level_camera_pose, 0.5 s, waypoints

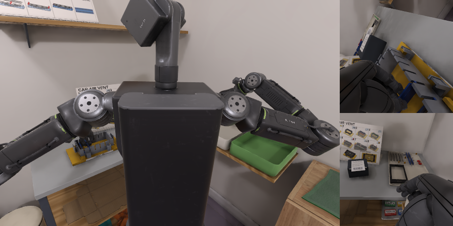R 238 292 771, -50 85 -15, -26 2 96, 81, tips 13 -10 103, 18 89 104, 3 90 105, -11 90 102, -24 88 86. L -410 519 754, -18 96 22, -78 0 -63, 1, tips 13 -33 105, 20 -46 106, 5 -46 106, -8 -35 53, -18 -33 48. Base. Camera 578, 1 40 92, 100 -4 0
R559573443450585485474502596081t500500500i500500500m500500500r500500500l500500500 L397630439482596522422500437001t500500500i500500500m500500500r500500500l500500500 B500500500

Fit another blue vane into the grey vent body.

L397632439482596522422500437000t500496499i499502499m500503499r500500499
